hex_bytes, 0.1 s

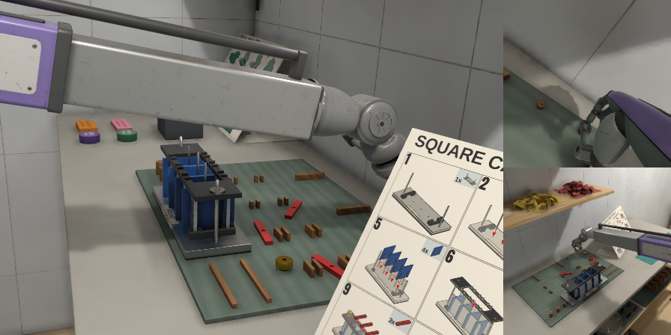R 284 384 840, 0 100 0, 97 0 24, 1, tips 18 31 104, 19 63 105, 7 32 73, -8 28 67, -16 31 59. Base. Camera 1229, 1 32 95, 100 -4 0

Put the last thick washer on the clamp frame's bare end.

8B574A7BC7FF7FE771FFF800800800800800800800800800800800800800800800800800800
